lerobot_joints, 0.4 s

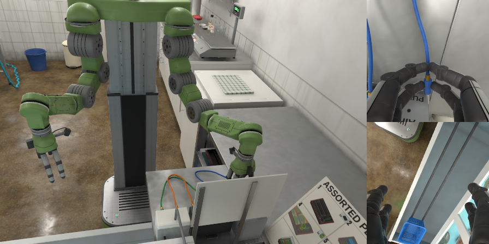R joints 20 -24 86 55 105 164 59, 443 -328 981, -1 0 -100, 90 44 0, 126, tips 18 -74 147, 18 74 147, -18 74 147, -18 -74 147. L joints 20 22 33 55 128 138 28, 577 377 913, 3 1 -100, -18 98 0, 0, tips 19 7 145, 18 -7 144, -18 -11 147, -18 12 146. Torso joints 735. Base. Camera 1242 -55 1694, -80 22 -55, 21 97 8
{"right_j1.pos": 19.9, "right_j2.pos": -23.9, "right_j3.pos": 86.5, "right_j4.pos": 55.4, "right_j5.pos": 105.4, "right_j6.pos": 164.4, "right_j7.pos": 59.1, "right_grip.pos": 100, "right_thumb_x.pos": 18.4, "right_thumb_y.pos": -73.9, "right_thumb_z.pos": 146.7, "right_index_x.pos": 18.4, "right_index_y.pos": 73.7, "right_index_z.pos": 146.7, "right_middle_x.pos": -18.4, "right_middle_y.pos": 73.7, "right_middle_z.pos": 146.7, "right_ring_x.pos": -18.4, "right_ring_y.pos": -73.7, "right_ring_z.pos": 146.7, "left_j1.pos": 19.9, "left_j2.pos": 21.6, "left_j3.pos": 33.2, "left_j4.pos": 54.8, "left_j5.pos": 127.7, "left_j6.pos": 138.0, "left_j7.pos": 28.0, "left_grip.pos": 0, "left_thumb_x.pos": 18.9, "left_thumb_y.pos": 7.0, "left_thumb_z.pos": 144.6, "left_index_x.pos": 18.4, "left_index_y.pos": -6.7, "left_index_z.pos": 144.4, "left_middle_x.pos": -18.4, "left_middle_y.pos": -11.2, "left_middle_z.pos": 146.6, "left_ring_x.pos": -18.4, "left_ring_y.pos": 11.7, "left_ring_z.pos": 146.0, "t1.pos": 735.3, "forward.pos": 0.0, "left.pos": 0.0, "turn_left.pos": 0.0}

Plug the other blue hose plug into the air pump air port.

{"right_j1.pos": 20.0, "right_j2.pos": -23.9, "right_j3.pos": 86.4, "right_j4.pos": 55.4, "right_j5.pos": 105.4, "right_j6.pos": 164.4, "right_j7.pos": 59.1, "right_grip.pos": 100, "right_thumb_x.pos": 18.4, "right_thumb_y.pos": -73.8, "right_thumb_z.pos": 146.7, "right_index_x.pos": 18.4, "right_index_y.pos": 73.6, "right_index_z.pos": 146.7, "right_middle_x.pos": -18.4, "right_middle_y.pos": 73.6, "right_middle_z.pos": 146.7, "right_ring_x.pos": -18.4, "right_ring_y.pos": -73.6, "right_ring_z.pos": 146.7, "left_j1.pos": 17.7, "left_j2.pos": 21.0, "left_j3.pos": 34.3, "left_j4.pos": 54.1, "left_j5.pos": 128.8, "left_j6.pos": 137.0, "left_j7.pos": 19.3, "left_grip.pos": 0, "left_thumb_x.pos": 17.9, "left_thumb_y.pos": -23.6, "left_thumb_z.pos": 122.5, "left_index_x.pos": 18.4, "left_index_y.pos": 34.5, "left_index_z.pos": 109.3, "left_middle_x.pos": -18.4, "left_middle_y.pos": 37.4, "left_middle_z.pos": 106.3, "left_ring_x.pos": -18.4, "left_ring_y.pos": -35.8, "left_ring_z.pos": 107.7, "t1.pos": 735.3, "forward.pos": 0.1, "left.pos": 0.0, "turn_left.pos": 0.0}
